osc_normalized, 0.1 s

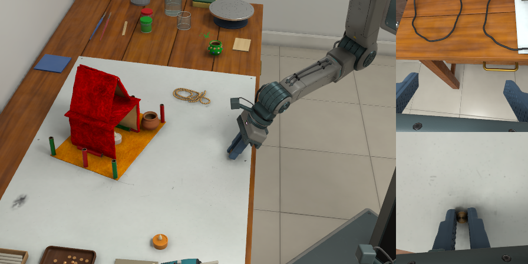R 394 -339 781, 42 -24 -88, -50 -86 0, 14. L 705 250 952, 60 -33 -73, -67 -71 -23, 110. Camera 1249 515 1812, -50 -60 -62, -78 62 4

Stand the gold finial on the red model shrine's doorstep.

[0.026, -0.026, 0.043, 0.000, 0.000, 0.000, 0.76, 0.000, 0.000, 0.000, 0.000, 0.000, 0.000, -1.00]
